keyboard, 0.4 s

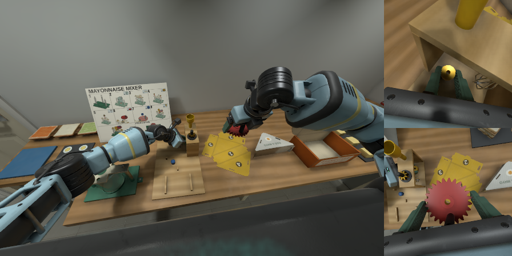R 170 332 348, -8 93 36, 97 -1 25, 89. L -25 556 470, 64 69 34, 47 0 -88, 27. Base. Head -8 44. Camera 581, 0 70 72, 100 0 0

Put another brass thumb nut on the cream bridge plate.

R> x11 L> a44 r42 s34 x10
